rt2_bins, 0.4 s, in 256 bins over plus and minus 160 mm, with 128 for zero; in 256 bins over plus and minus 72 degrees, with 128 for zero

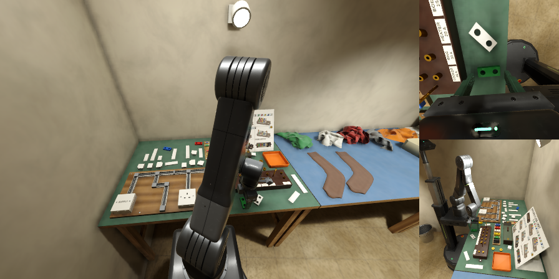R 279 -207 41, 0 0 -100, -100 -5 0, 69. Base. Camera -83 -7 704, 79 -6 -61, -7 -100 0

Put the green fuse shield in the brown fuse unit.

0 128 128 111 128 127 129 96 128 128 128
